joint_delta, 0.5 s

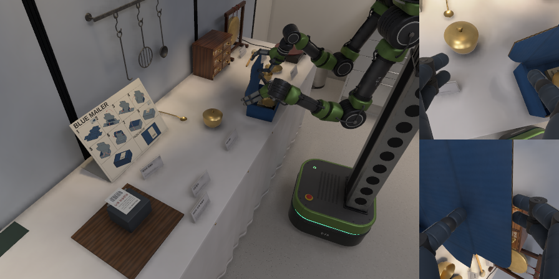R joints -30 17 110 -9 -113 27, 611 -2 263, 83 -2 -56, 56 -1 83, 55, tips 0 -37 145, 12 36 146, -12 36 147. L joints 22 2 114 63 -103 53, 564 233 217, 70 -27 -66, -36 -93 1, 96, tips 0 57 145, 12 -56 147, -12 -56 147. Torso joints 618. Base. Camera 316 1402 1006, 27 -69 -67, -93 -38 1

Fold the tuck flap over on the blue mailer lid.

R477433520450625516501t500500500i500500500 L500499501501500500501t500501500i500499500m500500500 B500500500
